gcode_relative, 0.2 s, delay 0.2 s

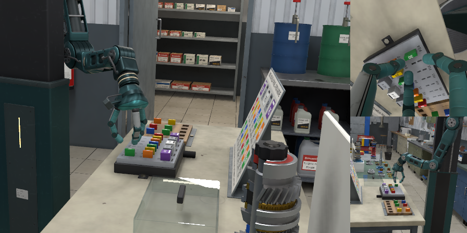R -159 -388 97, 1 -8 -100, 74 67 -4, 30, tips 0 -16 152, 32 19 152, -14 8 152. Base. Camera -1278 -896 480, 92 31 -25, 33 -94 5

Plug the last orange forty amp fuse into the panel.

G91 G1 X45.9 Y9.4 Z0.9 A0.2 B0.1 C0.0 S30.3
